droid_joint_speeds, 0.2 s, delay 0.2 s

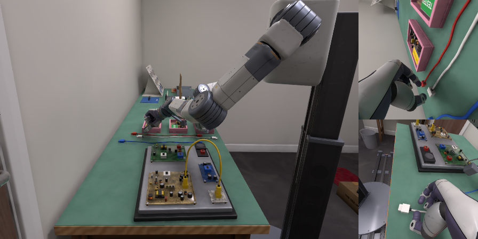R joints 27 42 -57 100 82 -69 -39, 347 -119 36, -37 -4 -93, 10 99 -8, 8, tips 17 30 107, 18 63 108, 6 43 74, -10 40 66, -21 39 60. L joints 39 12 -67 72 -2 -38 -5, 649 -8 46, 64 29 -71, -42 91 0, 8, tips 15 -30 124, 15 -63 125, 6 -44 74, -10 -40 66, -21 -39 60. Torso joints 790. Base. Camera 162 975 442, 29 -91 -30, -95 -31 3

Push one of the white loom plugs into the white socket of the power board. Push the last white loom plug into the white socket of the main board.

[0.06, -0.11, -0.03, -0.20, 0.09, -0.13, -0.16, 0.92, 0.000, 0.000, 0.000, 0.000, 0.000, 0.000, 0.000, 0.000, 0.000, 0.000, 0.000, 0.000, 0.000, 0.000, 0.000, 0.01, -0.01, 0.00, -0.02, 0.01, 0.01, 0.00, 0.92, 0.000, 0.000, 0.000, 0.000, 0.000, 0.000, 0.000, 0.000, 0.000, 0.000, 0.000, 0.000, 0.000, 0.000, 0.000, 0.000, 0.000, 0.000, 0.00]
